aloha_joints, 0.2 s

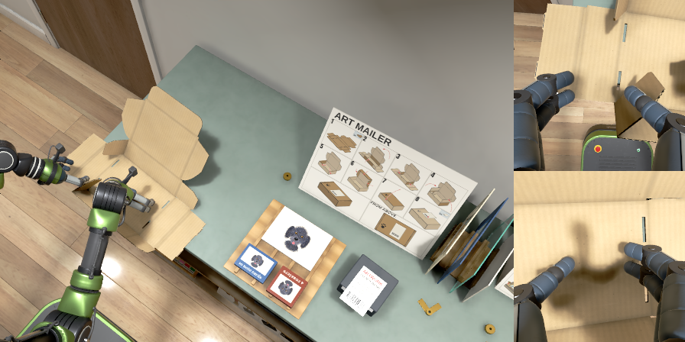R joints -21 11 98 22 -78 106, 584 -32 826, 38 -16 -91, -6 -99 15, 55, tips 0 -37 145, 12 35 146, -12 35 146. L joints 3 -4 119 41 -89 84, 528 165 868, 50 0 -86, -3 -100 -1, 56, tips 0 37 145, 12 -36 147, -12 -36 147. Torso joints 583. Base. Camera 306 -663 2207, 36 26 -90, 58 -82 0
[0.047, -0.067, 2.084, 0.723, -1.555, 1.463, 0.44, 0.000, 0.037, 0.145, 0.012, -0.036, 0.147, -0.012, -0.036, 0.147, -0.359, 0.187, 1.715, 0.381, -1.365, 1.847, 0.44, 0.000, -0.037, 0.145, 0.012, 0.035, 0.146, -0.012, 0.035, 0.146, 0.583, 0.000, 0.000, 0.000]

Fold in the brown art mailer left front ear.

[0.170, -0.051, 2.120, 0.754, -1.670, 1.262, 0.45, 0.000, 0.037, 0.146, 0.012, -0.035, 0.146, -0.012, -0.035, 0.146, -0.367, 0.189, 1.685, 0.360, -1.360, 1.844, 0.53, 0.000, -0.048, 0.147, 0.012, 0.036, 0.146, -0.012, 0.035, 0.146, 0.582, 0.000, 0.000, 0.000]
